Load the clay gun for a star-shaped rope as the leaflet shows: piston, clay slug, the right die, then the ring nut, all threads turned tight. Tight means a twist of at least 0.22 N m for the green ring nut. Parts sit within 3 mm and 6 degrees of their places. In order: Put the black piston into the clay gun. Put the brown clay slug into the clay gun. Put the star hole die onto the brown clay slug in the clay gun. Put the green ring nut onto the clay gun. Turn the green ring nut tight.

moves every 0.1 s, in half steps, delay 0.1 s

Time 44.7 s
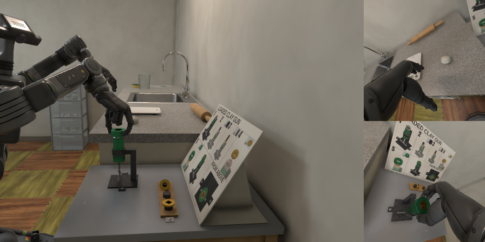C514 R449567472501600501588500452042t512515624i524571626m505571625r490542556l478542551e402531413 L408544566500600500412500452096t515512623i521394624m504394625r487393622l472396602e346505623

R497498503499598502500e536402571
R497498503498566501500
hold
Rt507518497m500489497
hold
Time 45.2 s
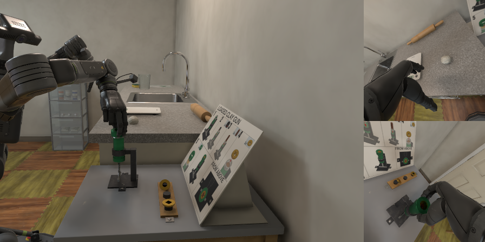C514 R449567472501600500548499412042t512515624i523572626m506572625r490543556l478542551e406518422 L408544566500600500412500452096t515512623i521394624m504394625r487393622l472396602e346505623

hold
Rt503509499i499495499m500495499e497490503
R499498504501496502500t499500500i500499500m500500501
R499498504501492502500t499499500i500501500m500501500e491488496
R499500504501484502500t499498500i500501500m500502500e491492496
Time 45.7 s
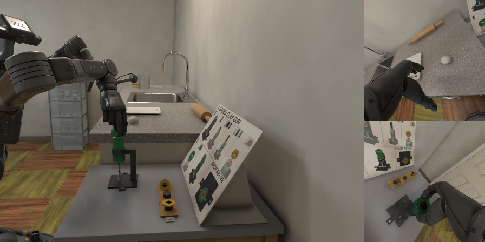C514 R449567472501600500549500413044t513514624i523573626m506573626r490543556l478542551e405517422 L408544566500600500412500452096t515512623i521394624m504394625r487393622l472396602e346505623

R499498504498466501500t500498500i500502500m500502499e479490485
R497498503498444501500t500497500i500502500m500502500e466502466
R496496501500420500500t501496500i500509500m500508500r500499504l501498502
R496496501500402500500t502499500i500507499m500508499r500499503l501498503
R496498501500396500500m500505499r500498507l501498506
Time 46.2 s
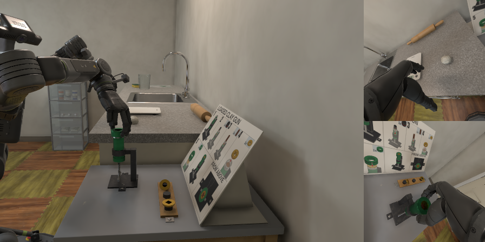C514 R449567472500600500582500443054t513510624i523579626m506580626r490542557l479541552e397524411 L408544566500600500412500452096t515512623i521394624m504394625r487393622l472396602e346505623

R496498501500394500500t502501500r500499504l500499505
R496500501498394501500t501501500m500499500l500499503
R497498503498392499500t501501500i501500500r500500502l500500502
R497498503498390499500r500500502l500500502
R496498501499392498500
